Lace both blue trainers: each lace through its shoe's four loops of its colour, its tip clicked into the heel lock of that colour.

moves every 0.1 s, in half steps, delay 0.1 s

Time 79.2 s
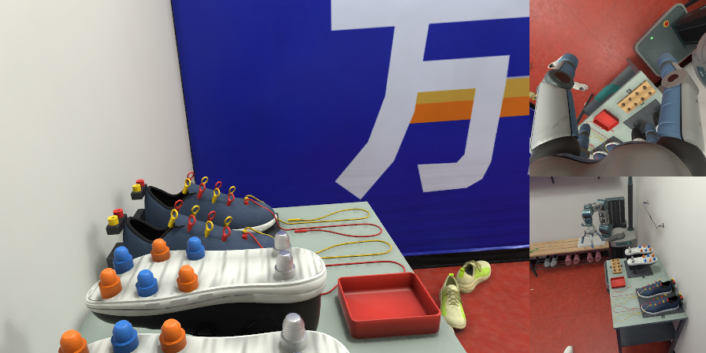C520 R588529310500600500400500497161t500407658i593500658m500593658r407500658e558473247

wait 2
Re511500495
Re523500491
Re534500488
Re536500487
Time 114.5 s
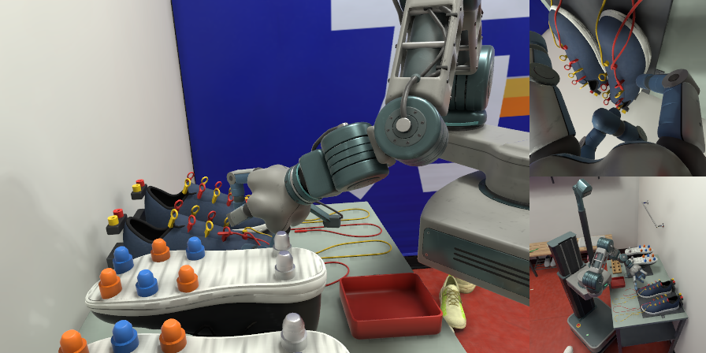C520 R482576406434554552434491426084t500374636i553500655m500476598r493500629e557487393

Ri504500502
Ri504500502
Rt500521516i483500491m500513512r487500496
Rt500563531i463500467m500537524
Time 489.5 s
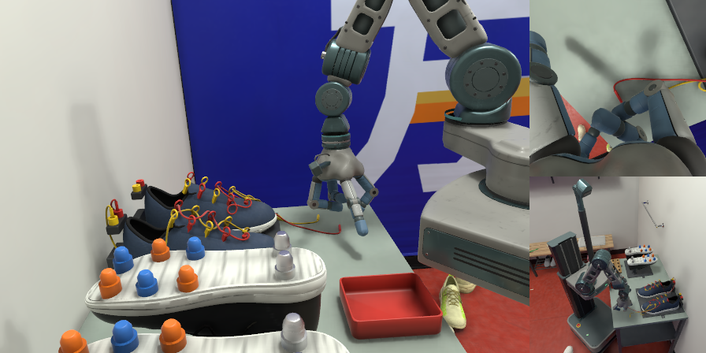C520 R534601453502599489482512598084t500374636i501500624m500476598r461500645e563471453

Rr497500503
Rr497500503
Rr496500503
Rt500533523i518500503m500520517r522500476
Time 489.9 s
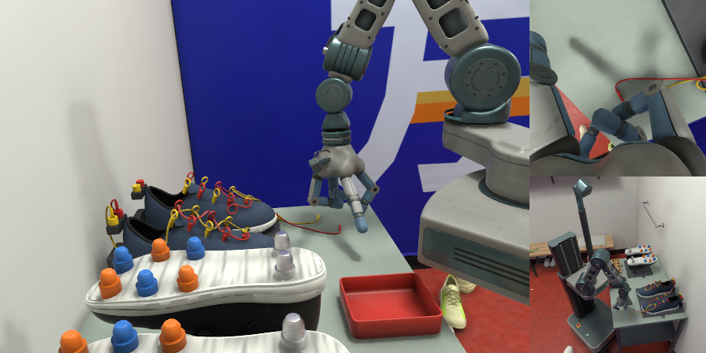C520 R534599452502599488483512598084t500374636i501500624m500476598r456500649e564470452

Rt500576533i517500501m500540526
Rt500610521i514500502
Rt500590502i505500499
Rt500552491i504500499m500510503r502500497
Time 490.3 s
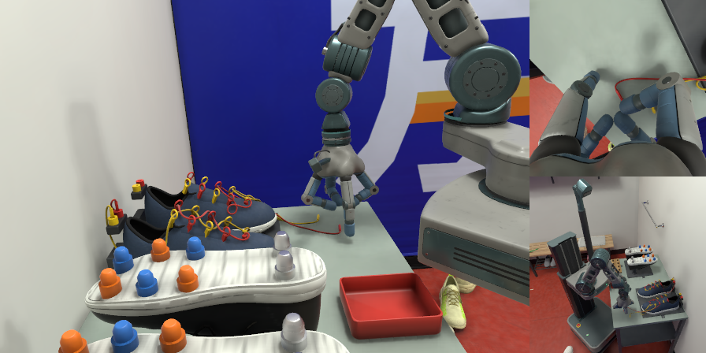C520 R534599452502599488483512598027t500464668i517500626m500510622r478500626e564470452

Rt500519493m500506501
Rt500509496m500506501
hold
hold
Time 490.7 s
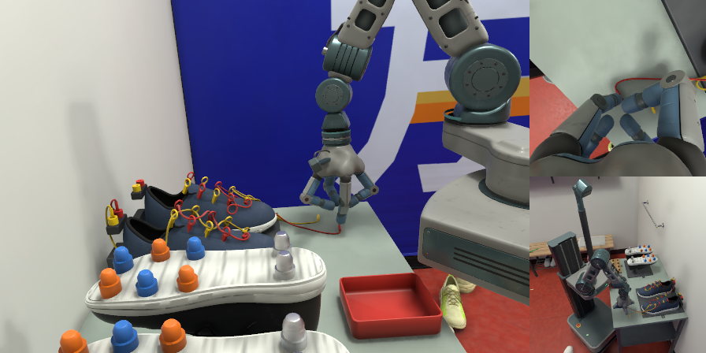C520 R534599452502599488483512598002t500499659i520500625m500519624r479500625e564470452

Rt500492501m500495502
Rm500495502
Rt500492501m500495502
Rt500473509m500495502
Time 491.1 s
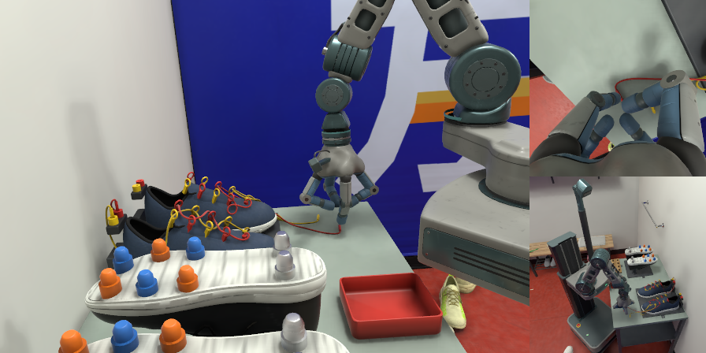C520 R534599452502599488483512598005t500493659i521500625m500516626r479500625e564470452

Rt500473508m500495501
Rt500473506m500495501
Rt500472502m500494500
Rt500472501m500494499
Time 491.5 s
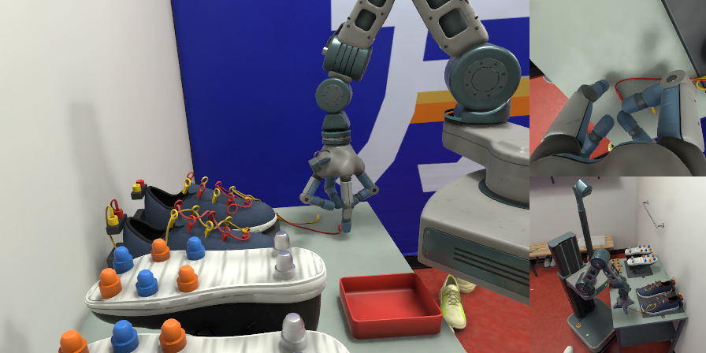C520 R534599452502599488483512598029t500463667i521500625m500511628r479500625e564470452

Rt500472499m500493498
Rt500474496m500493496
Rt500480495m500493496
Rt500483495m500493495
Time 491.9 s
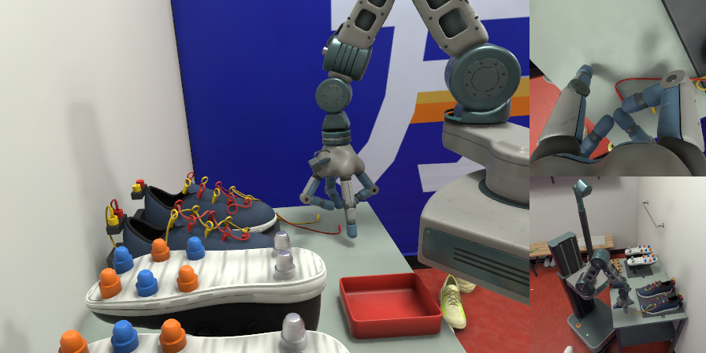C520 R534599452502599488483512598057t500427666i521500625m500503625r479500625e564470452

Rt500489496m500495500
Rt500484493m500494498
Rt500482492m500494494
Rt500481490m500493492
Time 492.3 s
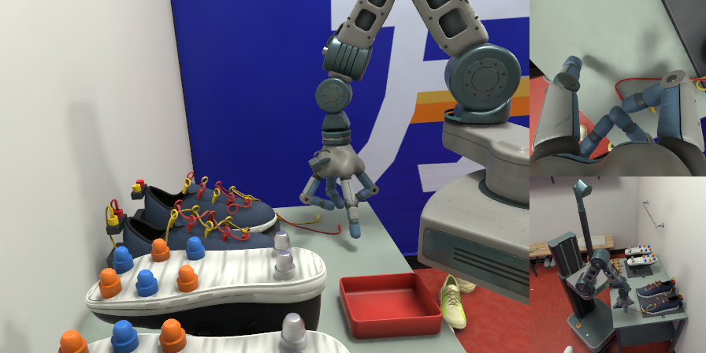C520 R534599452502599488483512598069t500408659i521500625m500496622r479500625e564470452

Rt500483490m500494492
Rt500487491m500494494
Rt500485489m500494494
Rt500486488m500494494
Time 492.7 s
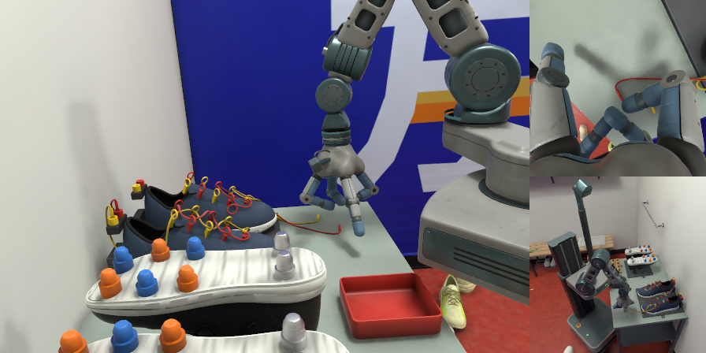C520 R534599452502599488483512598083t500387647i521500625m500489614r479500625e564470452

Rt500489490m500495494
Rm500495494
Rm500495494
Rm500495494
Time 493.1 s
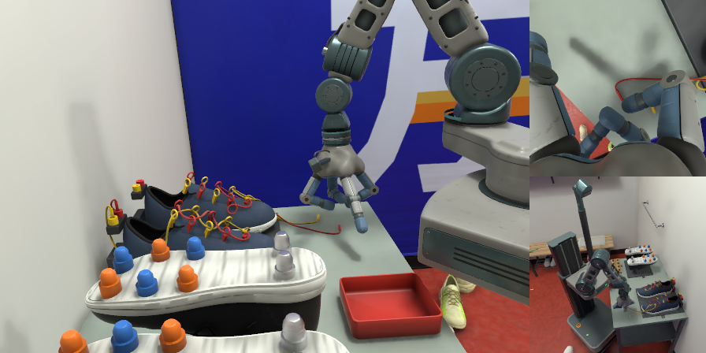C520 R534599452502599488483512598089t500374636i521500625m500482607r479500625e564470452

Rm500495493
R500500500500502500500
R499504496500510500500
R497510492500518500500m500499498
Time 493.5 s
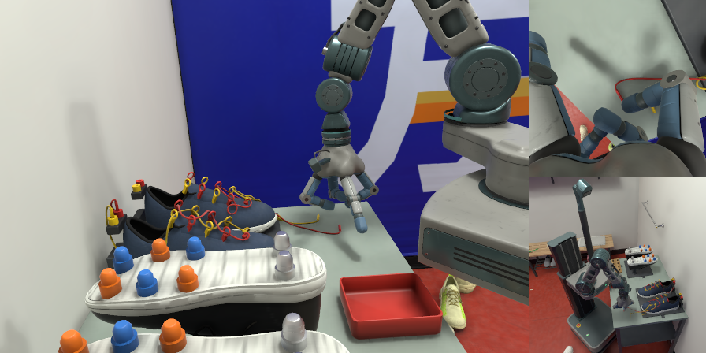C520 R534599452502599488485512598084t500374636i521500625m500477600r479500625e564470452

R496520485500530500500e494512499
R498528482500538500500e492520499
R500534484500530502500e486524500
R497536492500518502500
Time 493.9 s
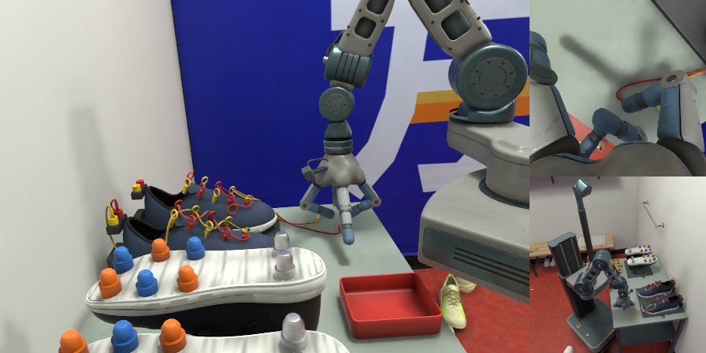C520 R534604449500599488507512599084t500374636i521500625m500476599r479500625e562473452

R498530498
R500522500
R502516500
R500510500
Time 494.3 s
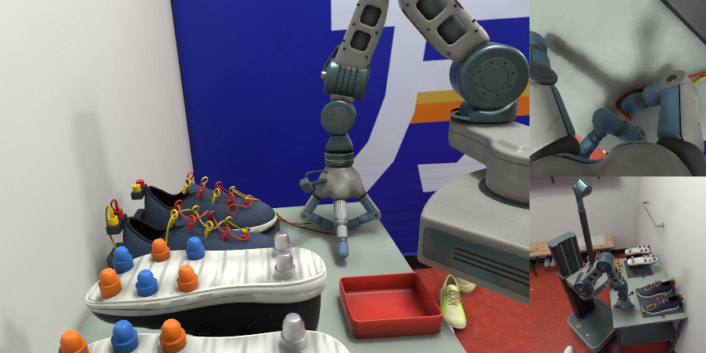C520 R533610448499599488512512599084t500374636i521500625m500476598r479500625e558477453

hold
R500500500
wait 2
Ri495500502r505500502
hold
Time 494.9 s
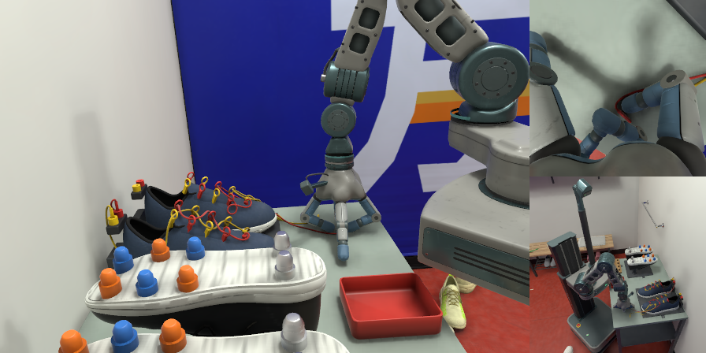C520 R533611448499599488512512599084t500374636i520500625m500476598r479500625e557478453

Ri495500502r505500502
Ri495500502r505500502
Ri495500502r505500502
Ri495500501r505500501
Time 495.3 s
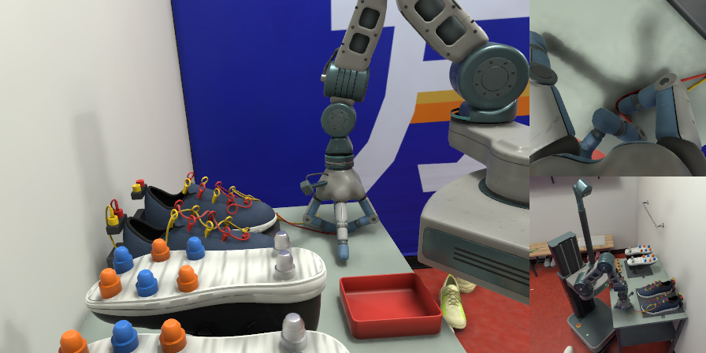C520 R533611448499599488512512599084t500374636i514500627m500476598r485500627e557478453

Ri495500501r505500501
Ri495500501r505500501
Ri495500501r505500501
Ri494500500r505500501
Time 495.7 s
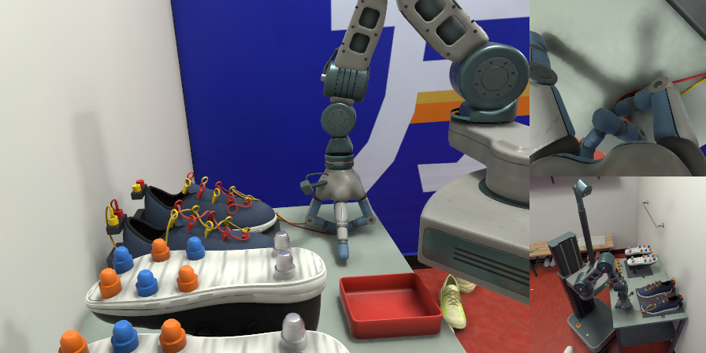C520 R533611448499599488512512599084t500374636i508500628m500476598r491500628e557478453

Ri494500499r506500499
hold
hold
R500496500498490498500
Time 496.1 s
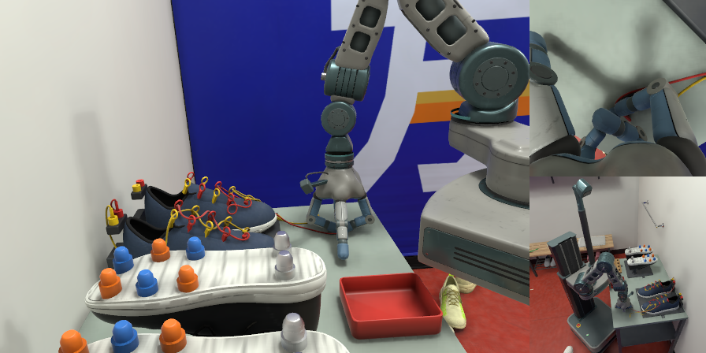C520 R533610448498599488512512599084t500374636i507500630m500476598r492500630e557477453

R500486500499476496500
R495472507499456496500
R491460521499438494500
R478456545499428490500
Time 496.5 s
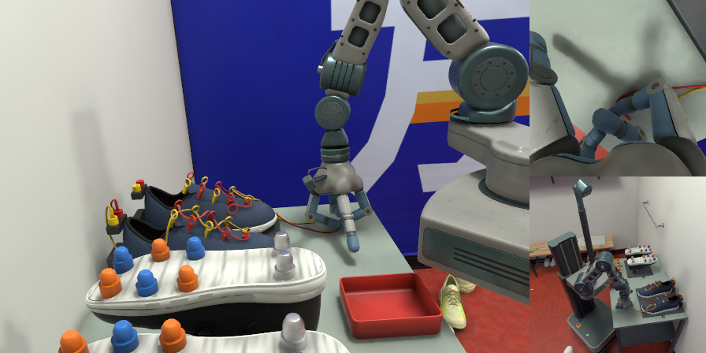C520 R533606449504599488488513599084t500374636i507500632m500476598r492500632e559476452

R465458568499426490500
R455460585501424490500
R450462592503424490500
R439458583505422491500
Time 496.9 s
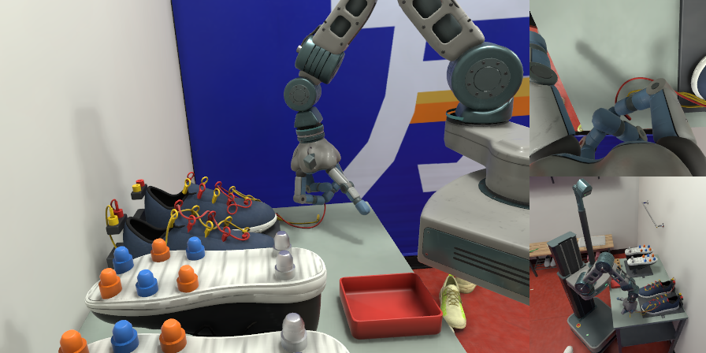C520 R526597465516599493439515578084t500374636i507500632m500476598r492500632e558476455

R428454571507422491500
R420450556509422493500
R411446545509424493500
R407446534511424495500
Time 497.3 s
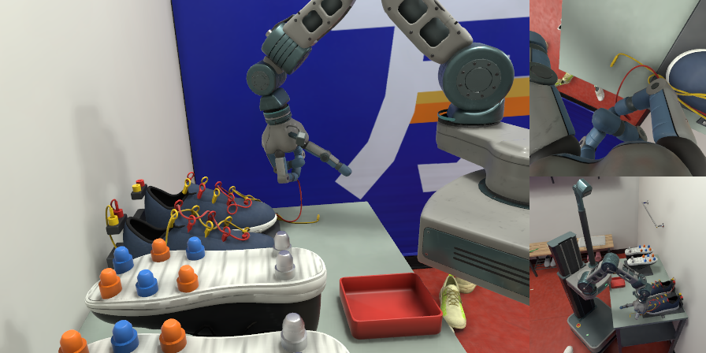C520 R510587479521597508407517533084t500374636i507500632m500476598r492500632e550478454

R402448521511422495500
R400450505512422498500
R397454486512422500500
R396456476512422502500
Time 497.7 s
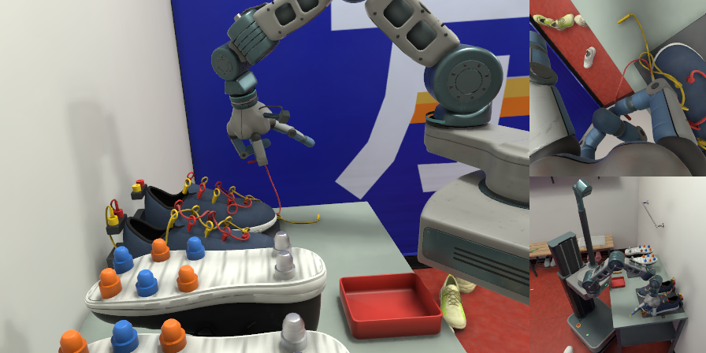C520 R490576483514596524404519479084t500374636i507500632m500476598r492500632e541480448

R397458472512422502500
R403472471512422504500
R413490472511424506500e492508483
R435512471509432505500
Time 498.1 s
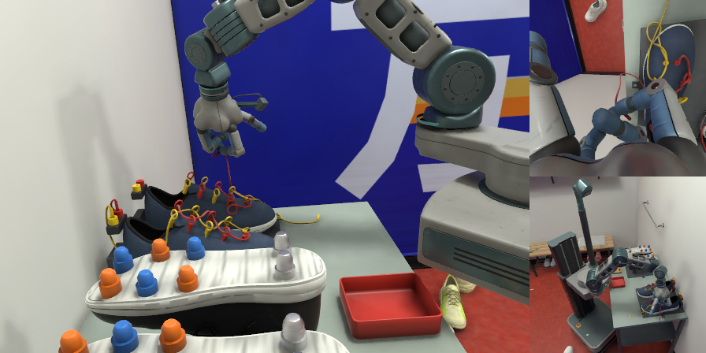C520 R468569477495594534431521431084t500374636i507500632m500476598r492500632e535480440

R461526473505444505500
R490532468503464504500
R513530465501484504500
R521526462500494502500
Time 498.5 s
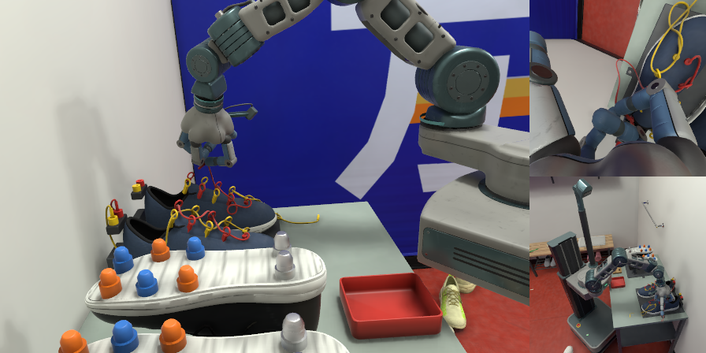C520 R461574471481592534458523412084t500374636i507500632m500476598r492500632e536481439

R523522467
R517516476
R512510485
R507506493
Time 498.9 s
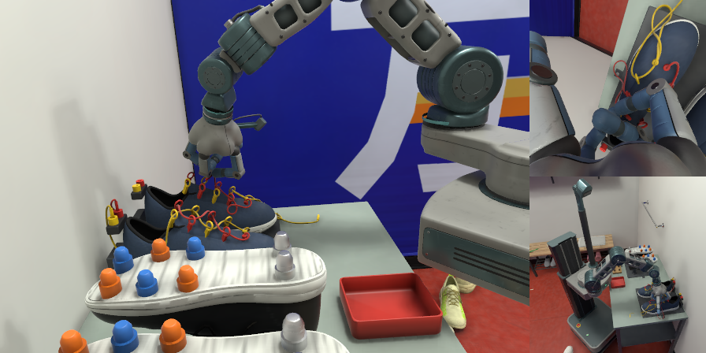C520 R465578464479592533459523412084t500374636i507500632m500476598r492500632e538480437

hold
hold
hold
hold
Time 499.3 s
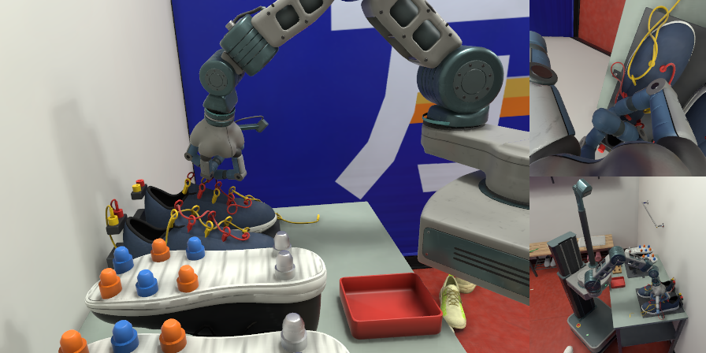C520 R466578464480592533459523412084t500374636i507500632m500476598r492500632e539480437

hold
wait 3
R499502494498504500500
R496504487498508500500i497500497r503500497
R494504481498508498500
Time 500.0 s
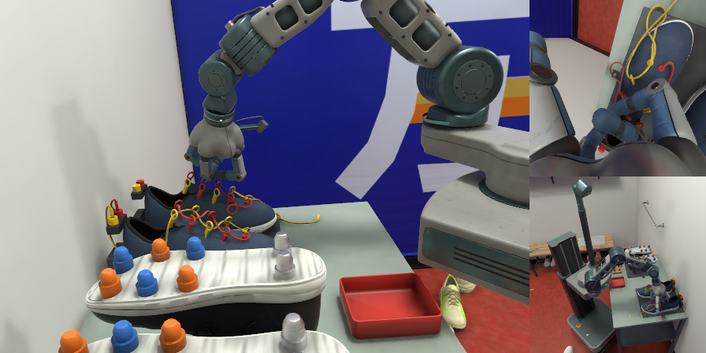C520 R466578463480592533457522413084t500374636i507500632m500476598r492500632e538480436

R493504479498506498500
R492504481
R492502485498502502500
R492500487493500505500
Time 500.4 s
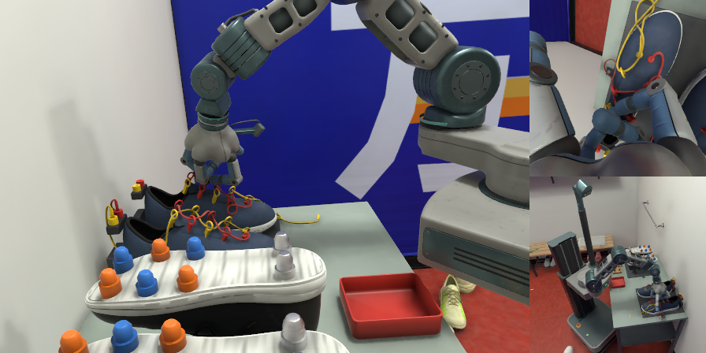C520 R464579459483593533454522414084t500374636i507500632m500476598r492500632e536481434

R494500487485498506500
R497500490472496512500
R497500492463496517500
R497500492466496516500
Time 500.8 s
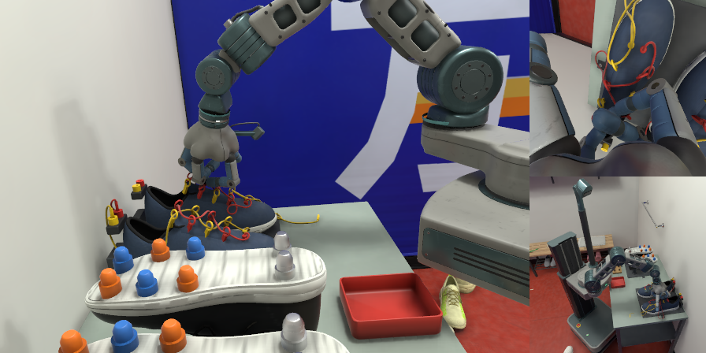C520 R463580456476595519454506411084t500374636i507500632m500476598r492500632e538480437

R495502489472498512500
R493504491481498510500
R496506497485498506500
R496510499492496503500
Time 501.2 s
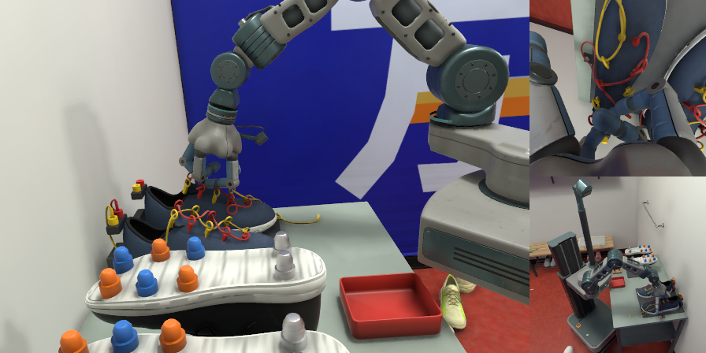C520 R461580454468595502456486411084t500374636i507500632m500476598r492500631e543480445

R498510502496496501500
R498504502498498502500i498500498r502500498
R500504500
hold
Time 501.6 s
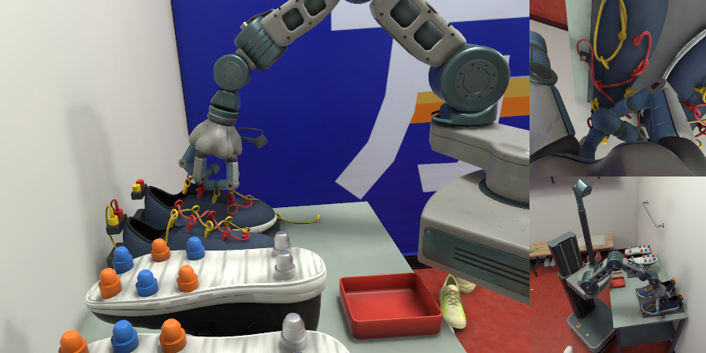C520 R461581454467594498457483411084t500374636i507500631m500476598r492500631e543481448

Rr502500499
Ri504500503r500500501
Ri502500500r501500500
Rr500500499
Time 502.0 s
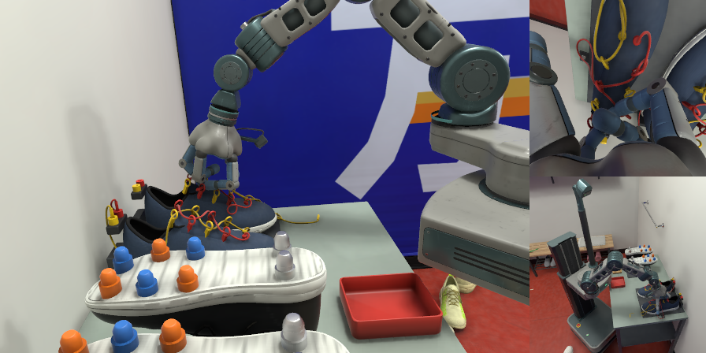C520 R461581454467594497457482411084t500374636i508500631m500476598r492500631e543481448

R500504500i504500503
hold
Ri504500503r500500501
Ri504500503
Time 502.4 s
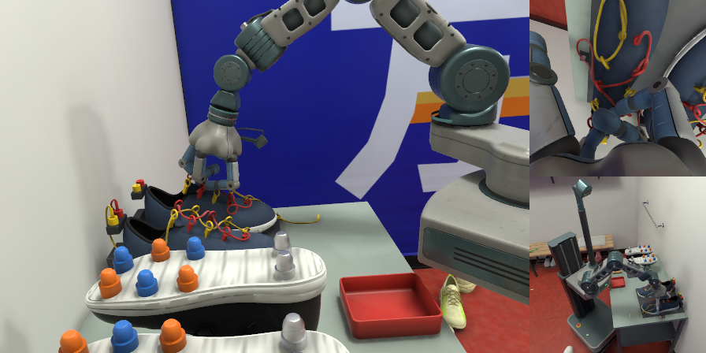C520 R461581454467594497457482411084t500374636i509500631m500476598r492500630e543481448

hold
Ri504500503
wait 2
R500504500i510500507
R500502502
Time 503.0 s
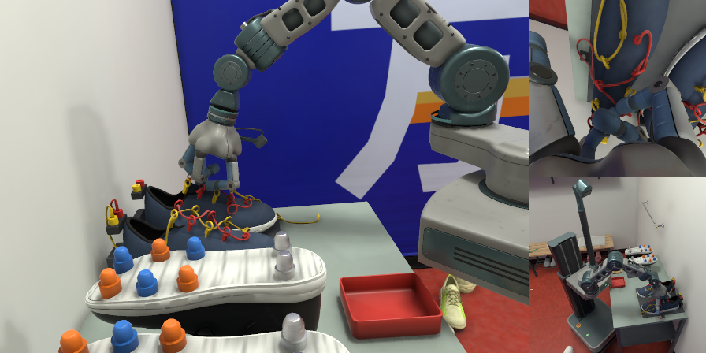C520 R461581454467594497457482411084t500374636i510500631m500476598r492500631e543481448

R499498504i510500507
R503492504i511500507
R512480502505504505500i511500507
R519468496512508514500i511500506
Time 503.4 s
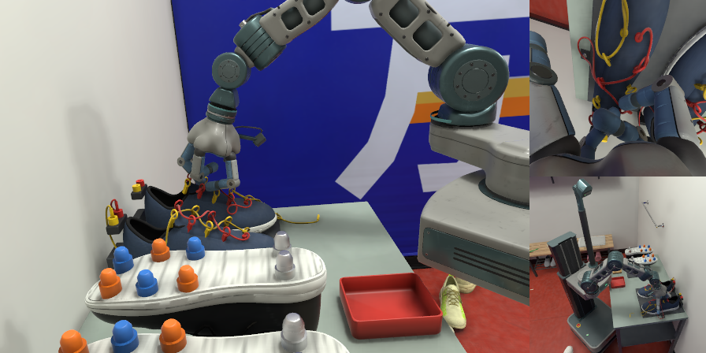C520 R460580454467594497458482411084t500374636i517500636m500476598r492500631e543481448

R524462483525512527500i512500506
R526462471535516539500i512500505
R525470463542518546500i512500505
R519480462544518546500i512500504
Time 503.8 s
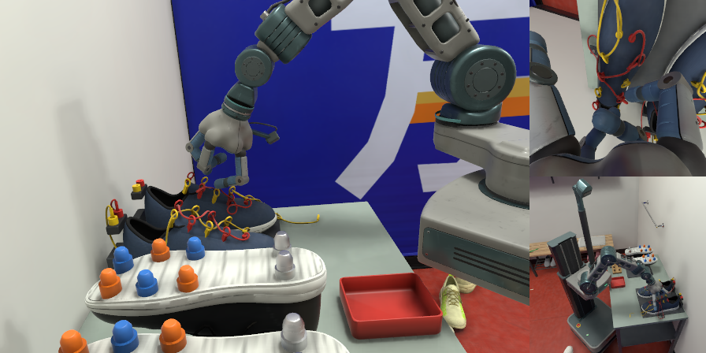C520 R465573451451586515453488413084t500374636i530500643m500476598r492500631e554473440

R511490465537512537500i508500504e492522422
R503496474527508526500i505500503
R502500488514504514500i503500503
Ri503500503
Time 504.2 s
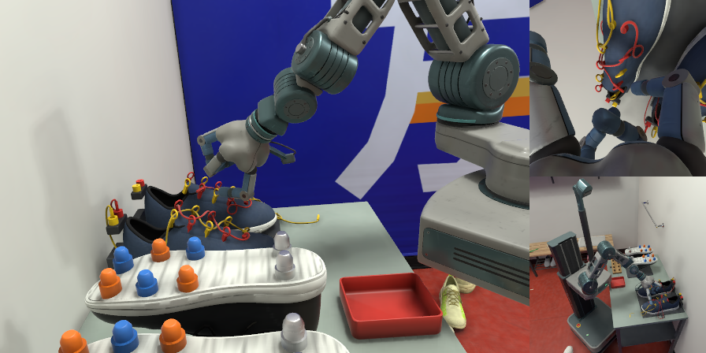C520 R467569445433563539447496415084t500374636i541500648m500476598r492500631e555475425

Ri503500503
Ri504500503
Rt500517514i488500490m500510510r490500495
Rt500558531i477500477m500535524
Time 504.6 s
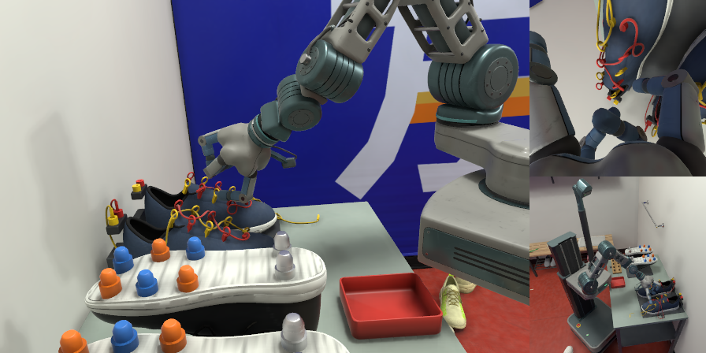C520 R467569445432560541447497415084t500374636i545500651m500476598r492500631e554476424

Rt500599527m500538523
Rt500603507m500530516r495500497
Rt500567494m500514504r496500498
Rt500530491i497500495m500506501
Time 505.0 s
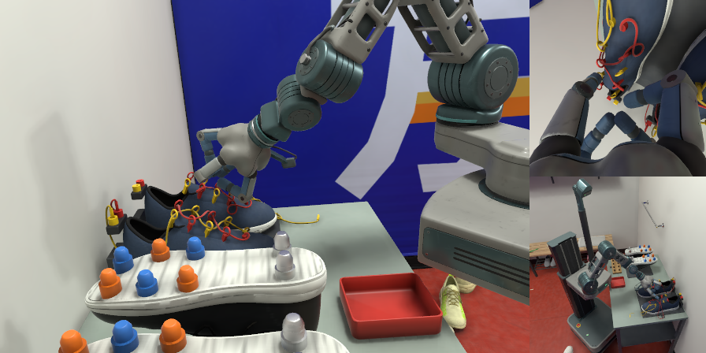C520 R467569445432560541447497415025t500467667i523500630m500511622r483500626e554476424

Rt500512495i498500495m500506501r498500499
hold
hold
Rt500492501m500495502
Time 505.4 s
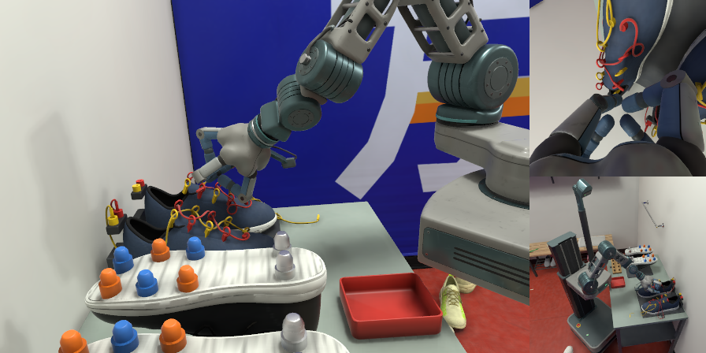C520 R467569445432560541447497415001t500499658i521500625m500519624r480500625e554476424

Rm500495502
Rt500492501m500495502
Rt500474509m500495502
Rt500473508m500495501
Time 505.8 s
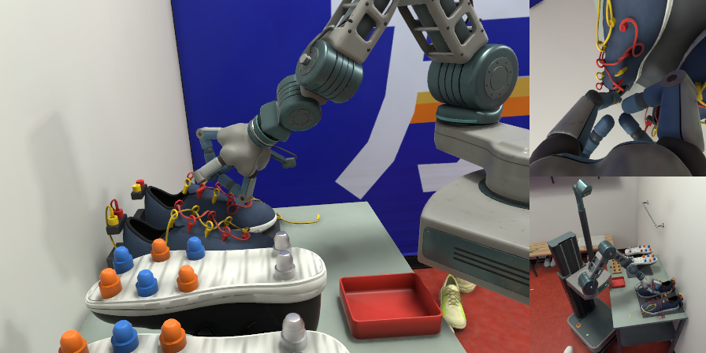C520 R467569445432560541447497415004t500492659i521500624m500515626r479500624e554476424

Rt500473507m500495501
Rt500472503m500494500
Rt500472501m500494499
Rt500472498m500494498
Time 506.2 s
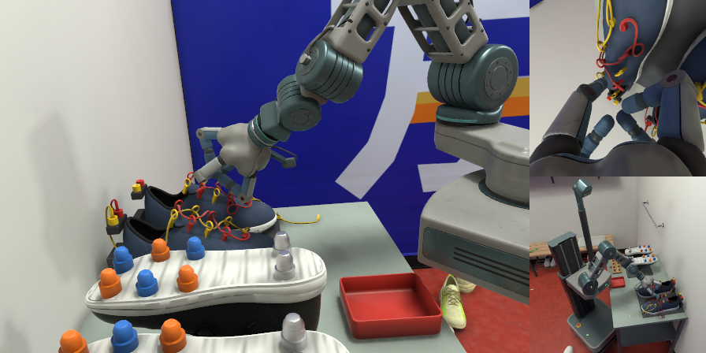C520 R467569445432560541447497415033t500458668i521500624m500509627r479500624e554476424

Rt500477497m500493496
Rt500479495m500493496
Rt500481494m500493496
Rt500492497m500495500
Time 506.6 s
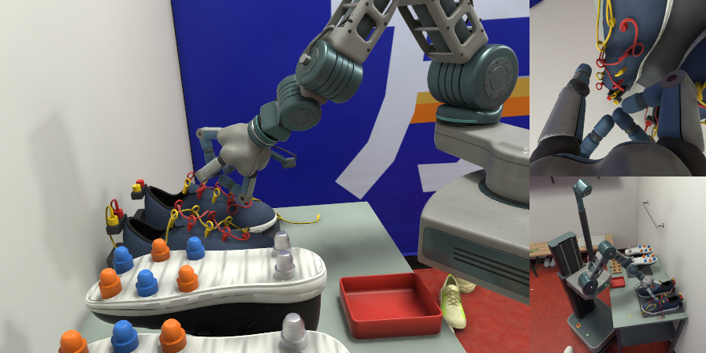C520 R467569445432560541447497415058t500425666i521500624m500502624r479500624e554476424

Rt500485494m500494497
Rt500480491m500494494
Rt500481491m500493492
Rt500485491m500494493
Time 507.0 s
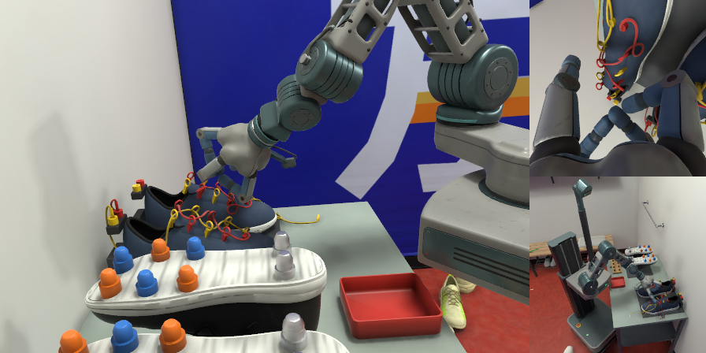C520 R467569445432560541447497415070t500405658i521500624m500495621r479500624e554476424

Rt500488492m500494494
Rt500487490m500494494
Rt500486488m500494494
Rt500487489m500495494
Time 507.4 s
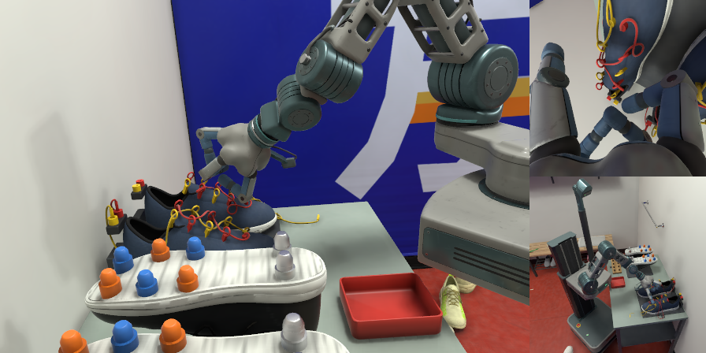C520 R467569445432560541447497415082t500387647i521500624m500487613r479500624e554476424

Rm500495493
Rm500495493
Rt500499499m500495493
Rm500495493
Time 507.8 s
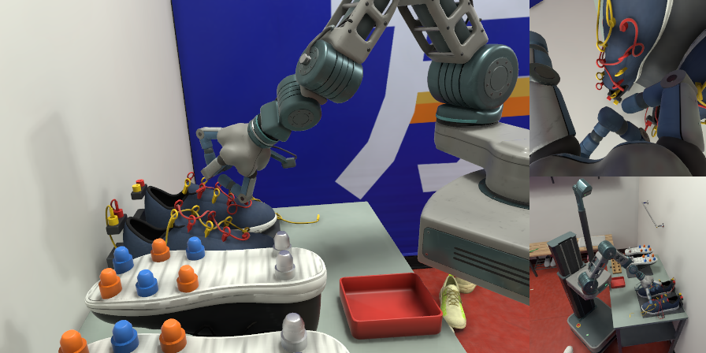C520 R467569445432560541447497415088t500374636i521500624m500481605r479500624e554476424

hold
R498504502500500502500
R494508503
R487514506499502504500
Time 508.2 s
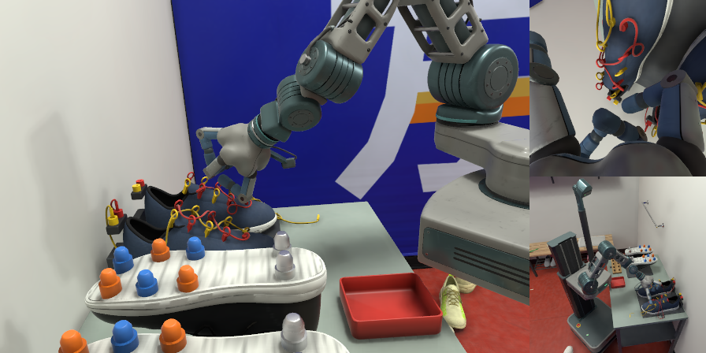C520 R467570445431560541447497415084t500374636i521500624m500476598r479500624e553476424

R481520508499502504500
R481522510499502506500
R480524512499502506500
R480524512501502506500
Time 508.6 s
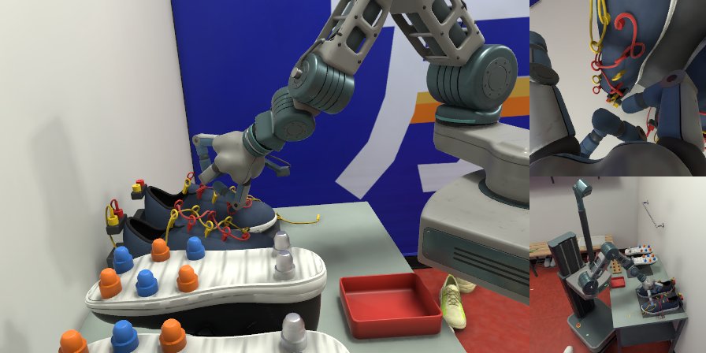C520 R463574446430558541446495416084t500374636i521500624m500476598r479500624e549480423

R479524509501500506500
R481520508499500504500
R485516508
R487512506500500502500
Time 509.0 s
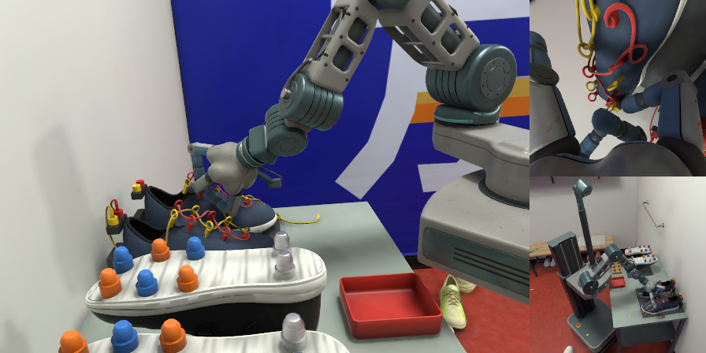C520 R459578449428556542445493417084t500374636i521500624m500476598r479500624e543485422

R489510507
R491506505
R494502503
R498502502
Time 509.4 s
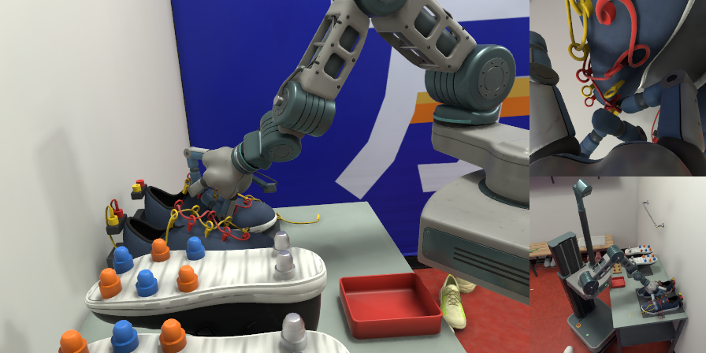C520 R456581450428555542445493417084t500374636i521500624m500476598r479500624e541487423

hold
hold
hold
Ri495500502r505500502
hold
